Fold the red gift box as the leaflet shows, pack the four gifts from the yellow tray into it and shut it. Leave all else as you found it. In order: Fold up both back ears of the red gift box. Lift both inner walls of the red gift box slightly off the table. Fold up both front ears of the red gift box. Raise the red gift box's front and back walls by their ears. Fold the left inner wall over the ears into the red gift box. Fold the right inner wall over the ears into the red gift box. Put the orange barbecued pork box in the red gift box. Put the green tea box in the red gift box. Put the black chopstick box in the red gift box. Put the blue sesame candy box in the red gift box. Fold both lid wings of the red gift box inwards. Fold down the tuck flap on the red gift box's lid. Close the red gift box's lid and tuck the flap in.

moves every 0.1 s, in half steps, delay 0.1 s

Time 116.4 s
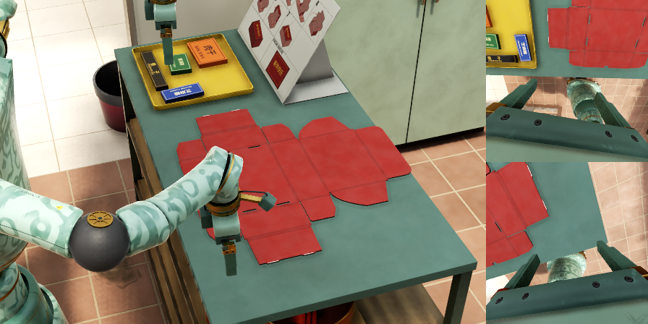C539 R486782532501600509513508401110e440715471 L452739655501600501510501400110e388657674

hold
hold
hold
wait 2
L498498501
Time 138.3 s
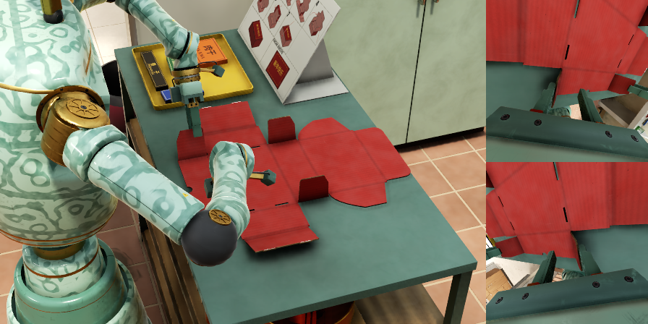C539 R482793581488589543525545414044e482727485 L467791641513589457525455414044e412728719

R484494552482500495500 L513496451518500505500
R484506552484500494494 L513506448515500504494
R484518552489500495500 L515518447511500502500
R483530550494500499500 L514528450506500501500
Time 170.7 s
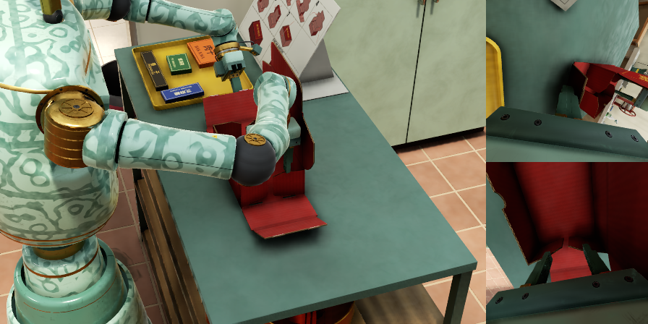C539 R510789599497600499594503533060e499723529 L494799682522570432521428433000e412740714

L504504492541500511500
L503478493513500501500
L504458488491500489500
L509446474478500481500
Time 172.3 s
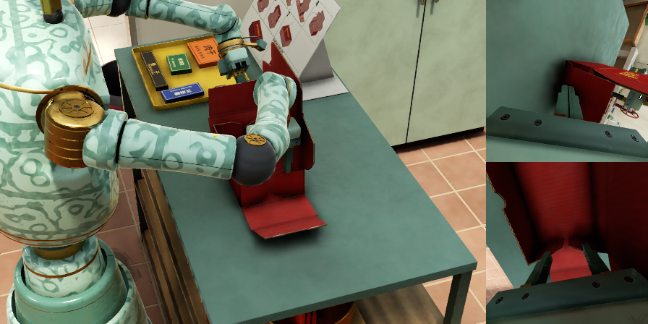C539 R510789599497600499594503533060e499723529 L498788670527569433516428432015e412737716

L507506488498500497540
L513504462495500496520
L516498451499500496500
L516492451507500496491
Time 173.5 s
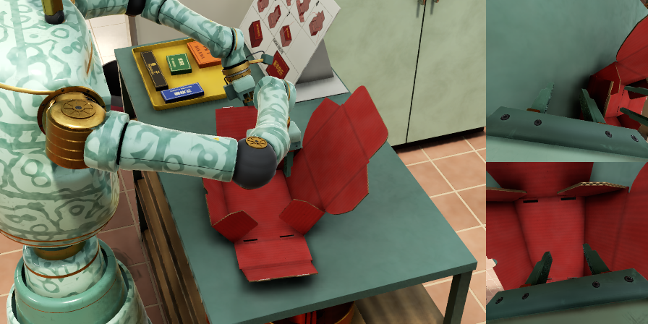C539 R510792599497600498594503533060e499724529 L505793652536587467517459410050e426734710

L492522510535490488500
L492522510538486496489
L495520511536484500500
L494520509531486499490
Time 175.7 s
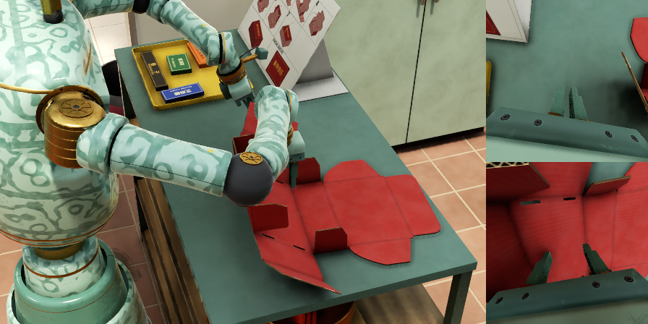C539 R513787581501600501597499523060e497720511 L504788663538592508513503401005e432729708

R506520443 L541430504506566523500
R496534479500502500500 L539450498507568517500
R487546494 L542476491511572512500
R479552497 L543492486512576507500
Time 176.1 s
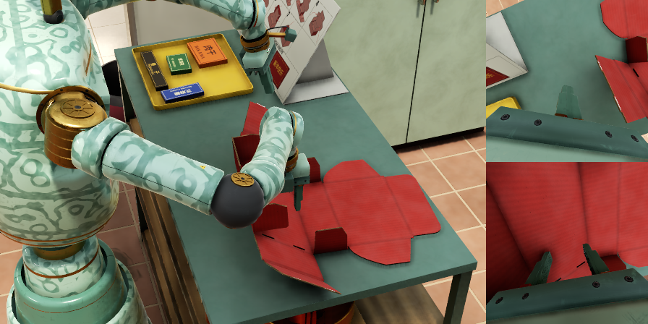C539 R514791569500600500598500519060e493722501 L513773664522597498466506406000e440720704

R479554494 L543502481511578505500
R483552497 L543506481511578502500
R490548499 L543508481511578502500
R494540502 L539506483511572502500
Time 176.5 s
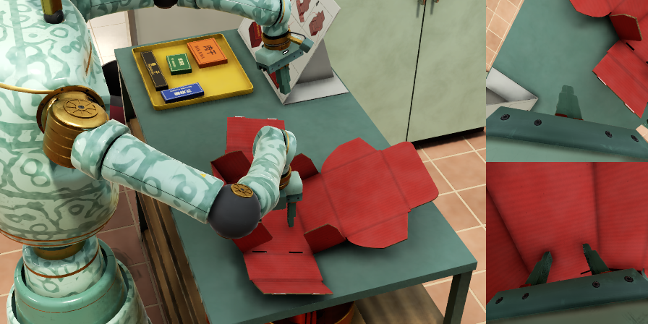C539 R510803568500600500598500519060e491728501 L522773660515599494420508440000e449721694

R492524517500498500500 L524504489507546500500
R487510535
R479510562500496500500
R475510582502494499500
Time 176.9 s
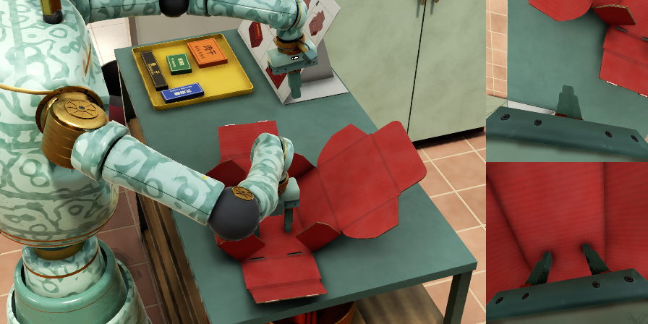C539 R508807571499600500598501520060e492731505 L527774657511599495405509471000e454722686

R471508589502492499500
R502500499500500500500 L501498497500500500500
hold
R502500499
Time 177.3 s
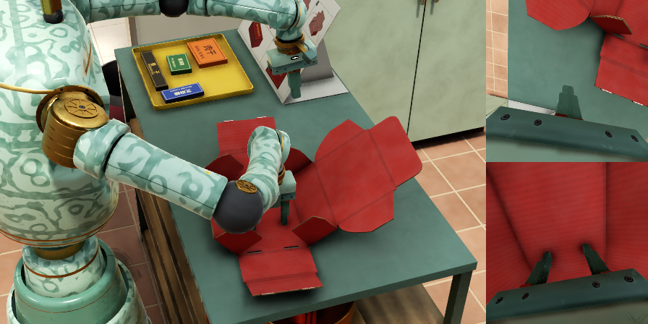C539 R507807576499600499598501521060e493732508 L527774658512599495405510471000e453722686

hold
hold
R499502498 L510500464501504494500
R499504498 L520500429503508491500
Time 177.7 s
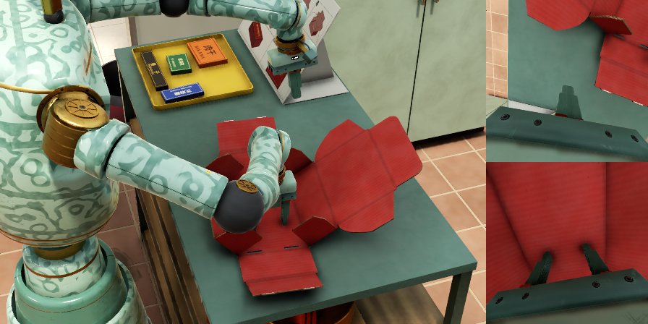C539 R507807576499600499598501521060e493732508 L528774657512599495405510471000e453722686

R499508498 L525502411502508489500
R499510498 L524506414502508489500
L524514417502508489500
L526520416504508488500
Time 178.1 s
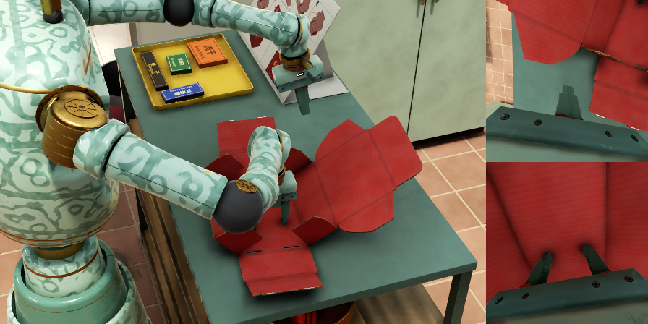C539 R507807576499600499598501521060e493732508 L533775639519598496404518478000e458723677

L526524416504508488500
L523524422502508489500
L514516452
L506506484499502496500
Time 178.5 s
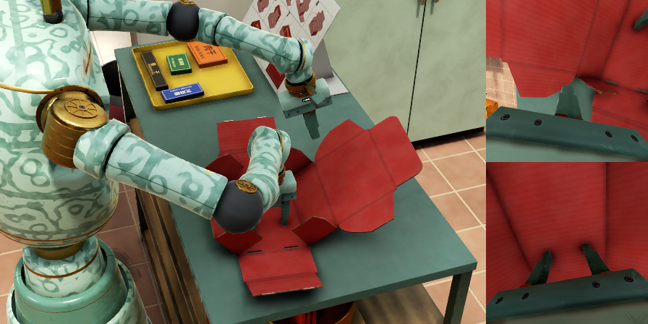C539 R507807576499600499598501521060e493732508 L537780623526597496405525483000e461726664

hold
hold
L483528492
L466550484500502500500
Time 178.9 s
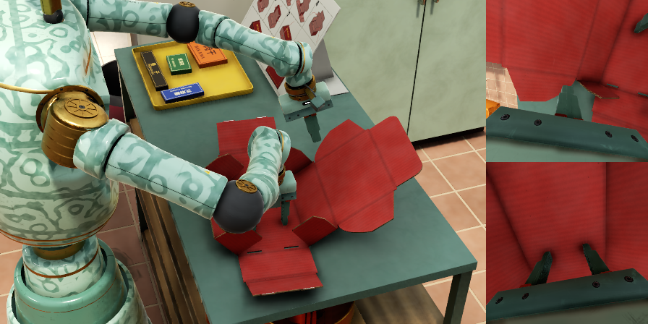C539 R507807576499600499598501521060e493732508 L538781622527596496405526484000e462726663

L457532486498504497500
L455498489494502494500e486504550
L449484488493502493500
L446488488494502492500
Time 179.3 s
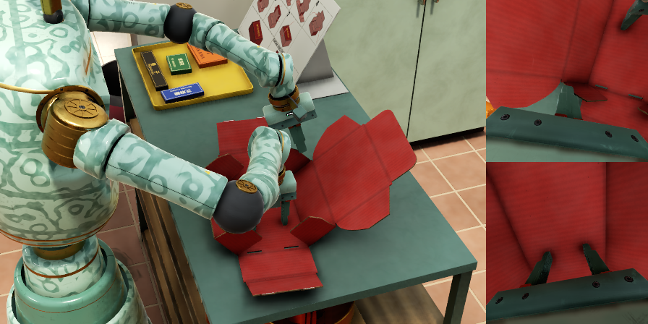C539 R507807576499600499598501521060e493732508 L528785619530595493406529485000e459730670

L447498489495504489500
L449504488495504489500
L453510491497502488500
L460512491498500489500
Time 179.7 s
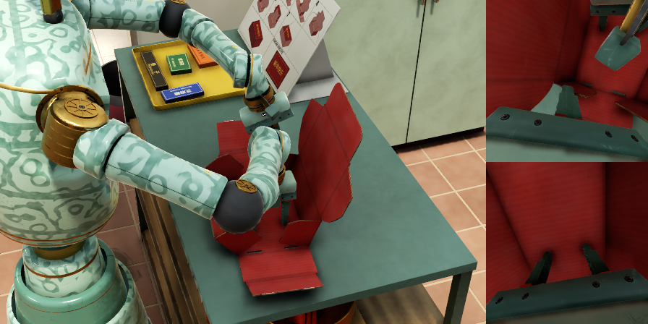C539 R507807576499600499598501521060e493732508 L518785617539592490408537486000e454732680

L467516493500500493500
R499502498 L477516494
R496464493 L486512497501500497500
R491420487502500499497 L496506501500500500500
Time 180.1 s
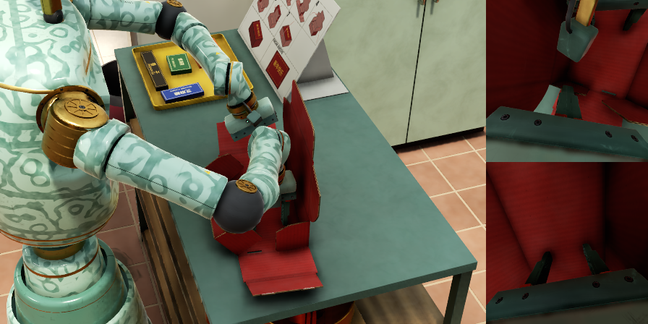C539 R507807576499600499598501521060e493732508 L511788616544589489410542486000e451736683

R482398473
R474402457502504499500
R466416441500506500500
R460430428
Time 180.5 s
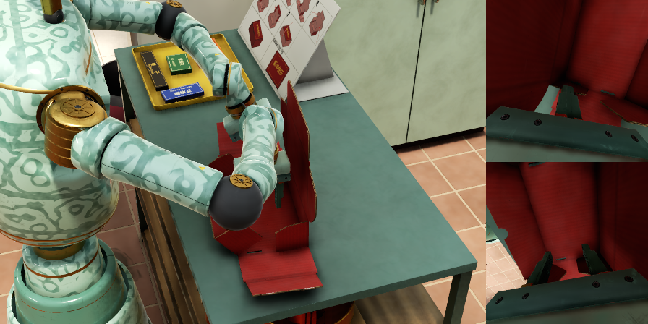C539 R503787569501600501598499519057e492721500 L511788616544589489410542486000e450736684

R458460412498502501500
R465486408498502501500
R477500436
R491500475
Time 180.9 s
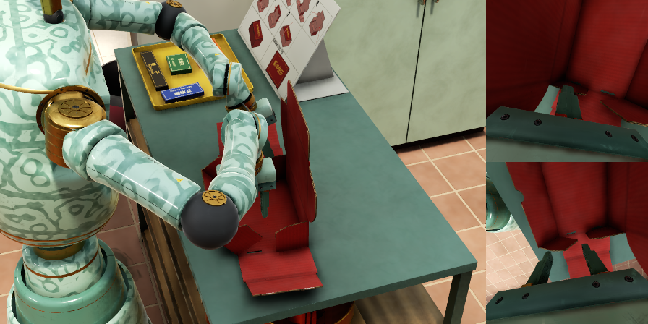C539 R496780551501600501598499517057e483715483 L511788616544589489411542486000e450736684

L501502502
hold
R500502500
R505518504 L501504502
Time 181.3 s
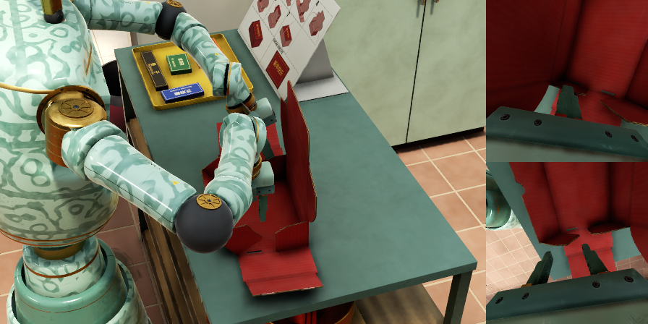C539 R495780550500600500598500518057e480715480 L511788616544589489410542486000e450736684

R508534509 L501508502
R507532507500502500500
R504522502 L501508502
R511510502
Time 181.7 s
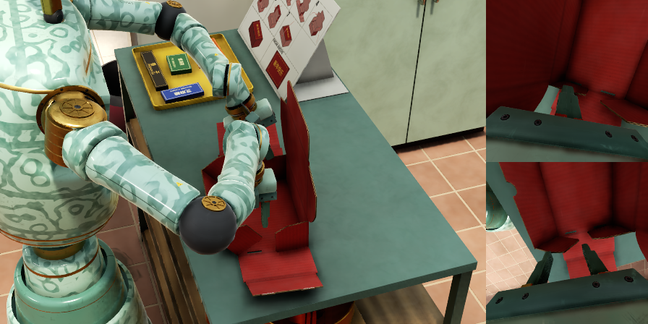C539 R496786552500600500599500517057e482717482 L511788616544589489411542486000e450736684

R519508504
R531510506
R536514507
R537518509500500500500
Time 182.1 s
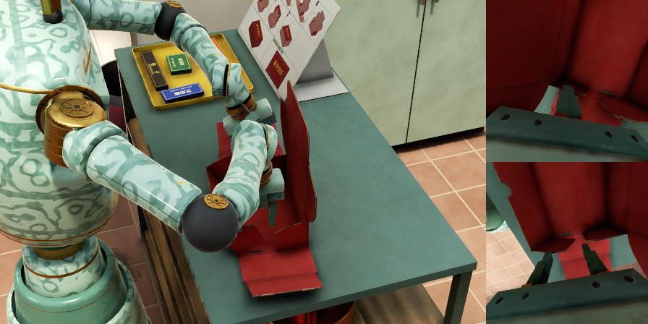C539 R501786553499600500599501517057e483718483 L511788616544589489411543486000e450736684

R534522508499500503500
R530524509499500503500
R522524507499500503500
R510520508
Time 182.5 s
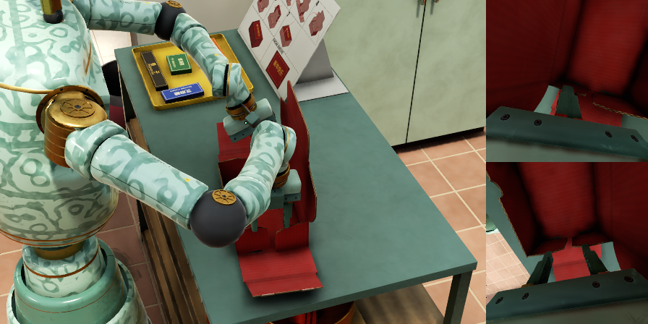C539 R508788555497600500598503517056e486719487 L511788616544589489411542486000e450736684

R501516509
R494516513
R494518516499500498504
R493518512
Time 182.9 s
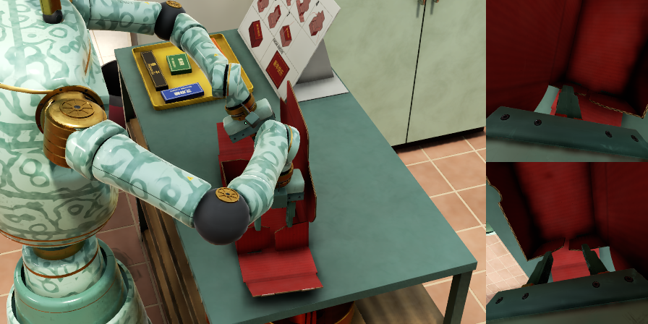C539 R509789556497600500599503517057e487720490 L511788616544589489411543486000e450736684

R494516506
hold
hold
R496506501 L500498500
R498498497 L497492499
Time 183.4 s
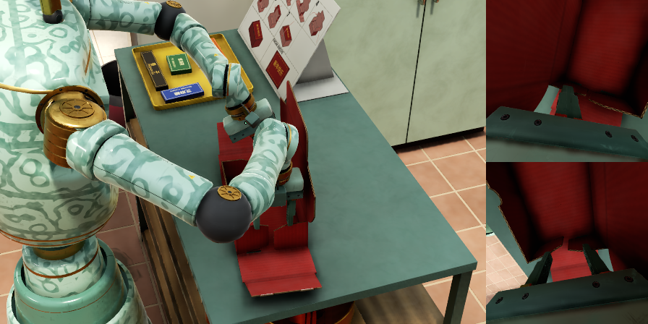C539 R509789557497600499599503516059e488720491 L511788616544589489411543486000e450736684

R499496498 L497492499
hold
R497500509
R496500519500500500503
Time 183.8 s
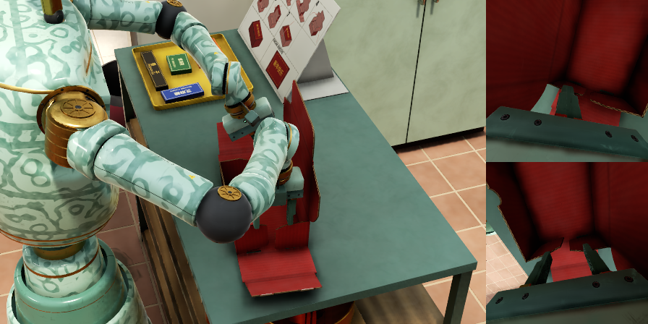C539 R509789557497600499599503517060e488720490 L511787616544589489410542486000e451735684

R497502517
hold
R498514501
R498522501
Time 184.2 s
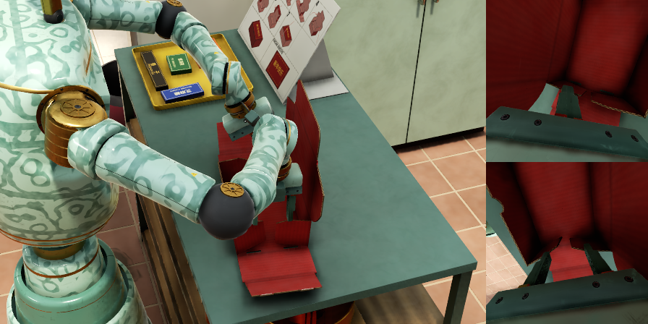C539 R509788560497600499599503517064e489720492 L511787616544589489410542486000e451735684

R499524498
hold
hold
hold
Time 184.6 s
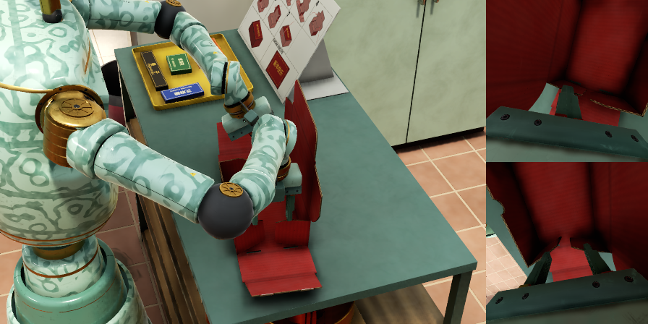C539 R509789560498600499599503517062e489720493 L510787616544589489410542486000e451735684

hold
hold
L503500498
L505502497
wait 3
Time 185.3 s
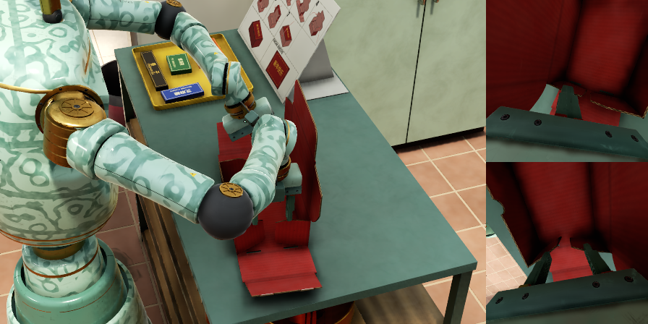C539 R509789560498600499599503517062e489720493 L511787615544589489410542486000e451736683

R502522496502500499500 L491468516490486507500
R503522498502500496497 L482440534479470516500
R502522496 L480446557468450524500
R501520494497500499500 L482470574460436529500
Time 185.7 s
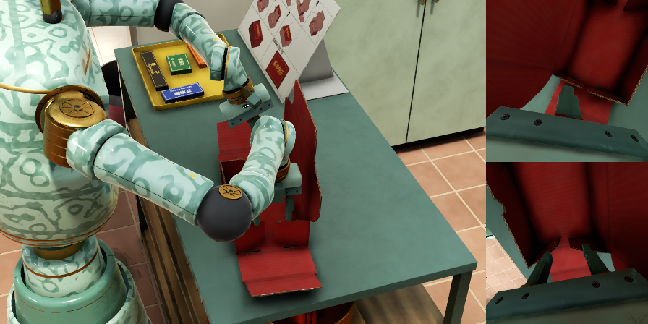C539 R509789560500600501599500517058e488720492 L508779620540591486411534469000e450732688

L484484585456428532500
L486488587456426532500
L487492581456426532500
L489500577453426531500
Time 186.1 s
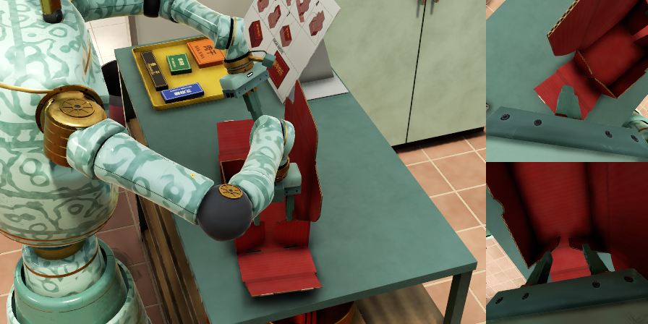C539 R509789560500600500599500517058e488720492 L504775638530592475437499422000e440730701

L495516568451430531500
L501532559449434532500
L505542554446434531500
L504540550450438529500
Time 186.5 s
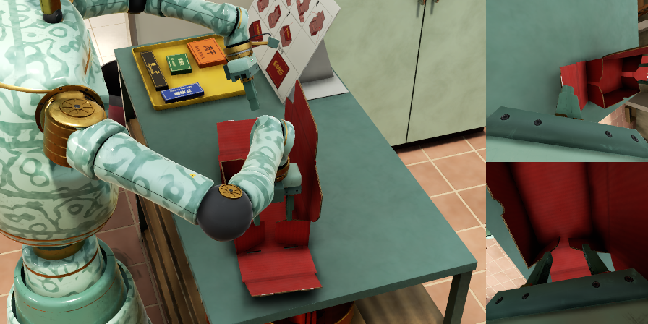C539 R509789560500600500599500517058e488720492 L503780652527586456487458410000e427732710

L502526532469460518500
hold
hold
hold
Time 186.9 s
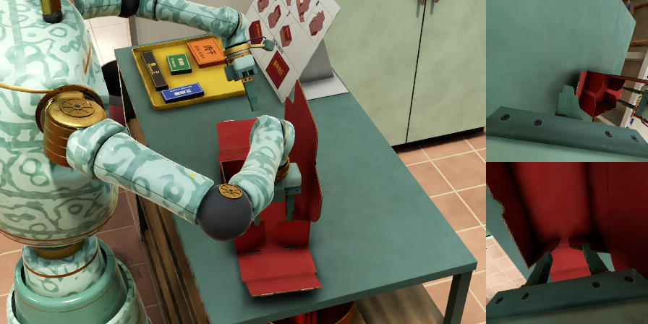C539 R509789560500600500599500517058e488720492 L503784657530579447513441420000e420736713

hold
hold
L499530488476498492500
L498550472453496488500
L502526453455496487500
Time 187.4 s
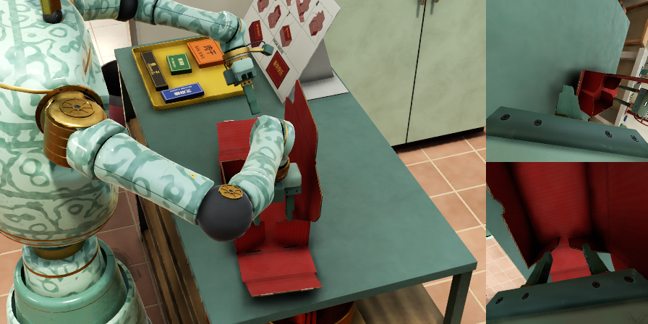C539 R509789560500600500599500517058e488720492 L503788655532572439512433427000e418738712

L512478432470496491500
L514450423485498496500
L512444427
L511458433497500499500
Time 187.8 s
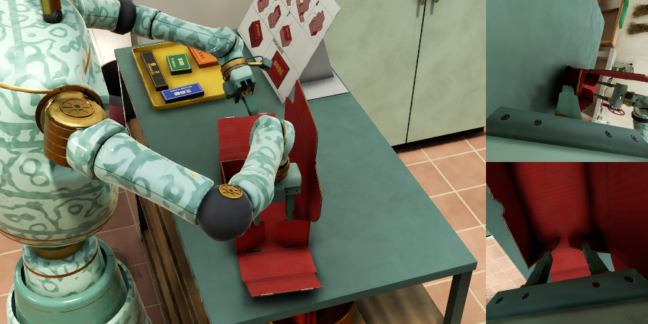C539 R509789560500600500599500517058e488720492 L504783642537557427508419441000e417746709

L512478435494500499530
L511502430493500500500
L511518433492500498540
L508518458494500499540
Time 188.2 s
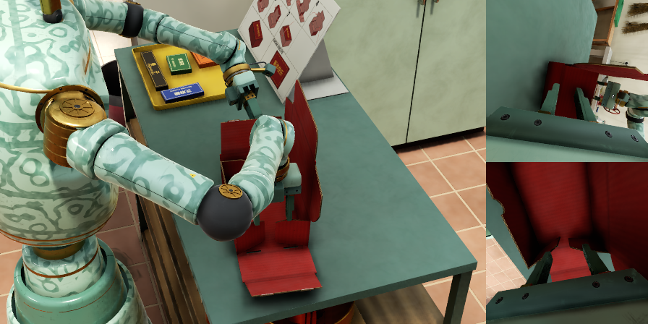C539 R509789560500600500599500517058e488720492 L506780627537554425508417444045e423747705

L504508485497500499513
hold
hold
hold
L507506464496500501500
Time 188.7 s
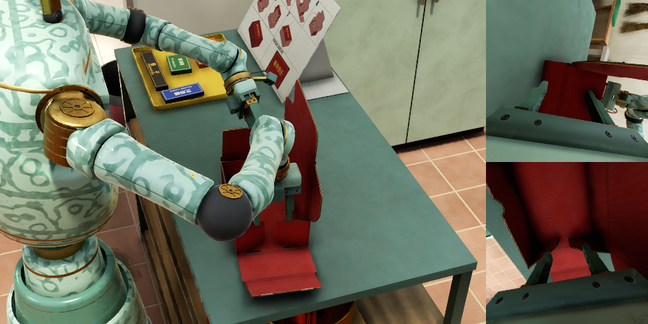C539 R509789560500600500599500517058e488720492 L507782624538552424508416446072e424750702

L512514432
L509522431517500503500
L505526453542498506497
L503530472558498504500
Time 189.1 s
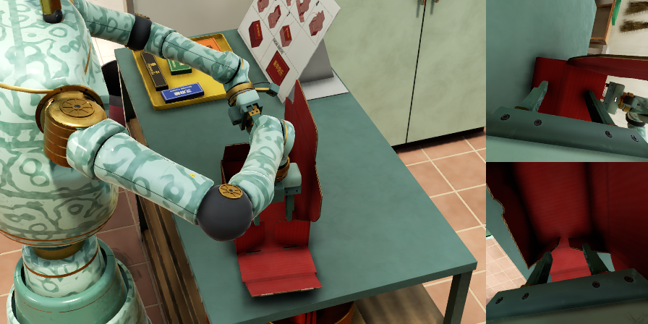C539 R509789560500600500599500517058e488720492 L508784614537555425509417444071e429751697

L502536482564496506495
L503538491563496504500
L502536499553496501488
L502524503533498499500
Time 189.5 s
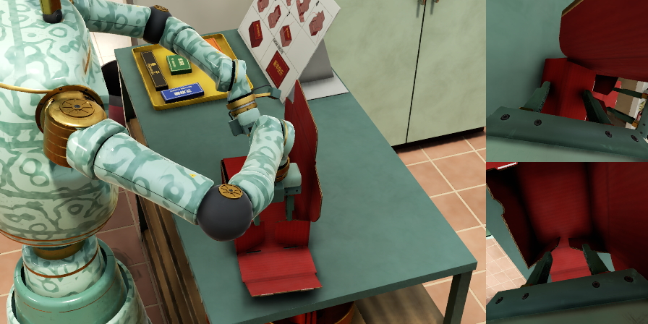C539 R509789560500600500599500517058e488720492 L509791610537581455512448416063e443743690

R499520496
hold
hold
hold
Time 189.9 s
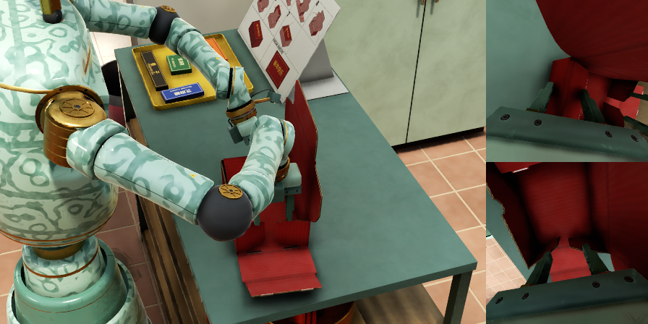C539 R509789560500600500599500517058e488720492 L509793611538587468513460409052e446741687

L502514503511498498500
L500526507522496493486e512496485
L501530509535502491500
L501528509544508490487
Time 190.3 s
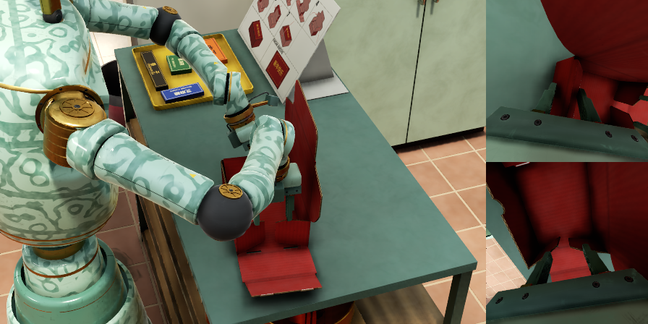C539 R509789560500600500599500517058e488720492 L509796612541588477513469406038e447741685

L501530509542504494500
L498528508533494495489
L499520510522492497500
L500518507513494501491
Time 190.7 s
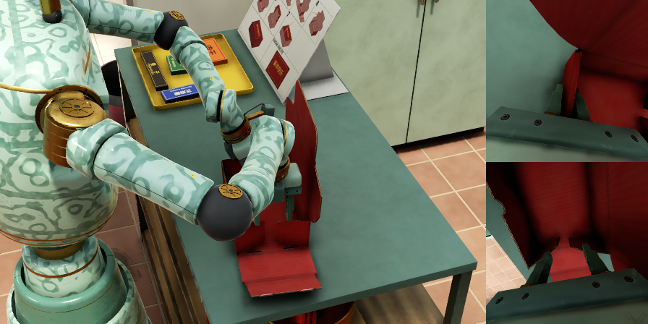C539 R509789560500600500599500517059e488720492 L509801614546589501512495401017e451740678

L501516509507496503500
L501518504504498502500
L501526504
L501532504499500503500
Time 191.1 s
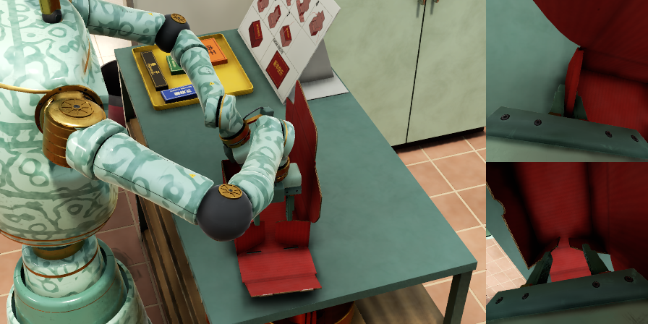C539 R509789560500600500599500517059e488720492 L508801615546588507515500401010e453740675

hold
hold
hold
hold
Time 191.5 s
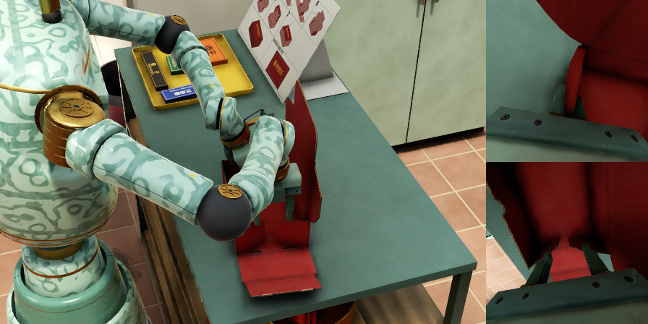C539 R509789560500600500599500517058e489721492 L508803615545589508515501401009e453741674

hold
L503524501
L502526499
L503526498
